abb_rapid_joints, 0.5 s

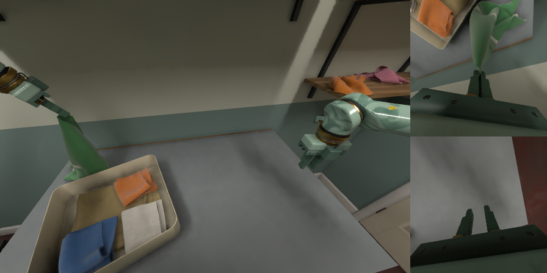R joints 120 64 -119 107 -112 94 11, 453 -355 178, 0 0 -100, -1 -100 0, 26. L joints 88 63 -50 70 125 -118 16, 562 486 319, 35 -20 -91, 49 87 0, 3. Torso joints 333. Base. Head 0 40. Camera 153 0 558, 77 0 -64, 0 -100 0
T_ROB_R: MoveAbsJ [119.5,64.5,-119.2,106.9,-111.8,94.4,11.4], vmax, fine, tool0;
T_ROB_R: g_MoveTo 25.8;
T_ROB_L: MoveAbsJ [87.7,62.8,-50.4,70.4,124.5,-118.1,16.0], vmax, fine, tool0;
T_ROB_L: g_MoveTo 2.6;
Set_torso [332.7];
Set_base [0.0,0.0,0.0];
Set_head [0.1,40.0];

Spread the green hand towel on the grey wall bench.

T_ROB_L: MoveAbsJ [87.7,62.8,-50.4,70.3,124.6,-118.1,15.9], vmax, fine, tool0;
T_ROB_L: g_MoveTo 1.0;
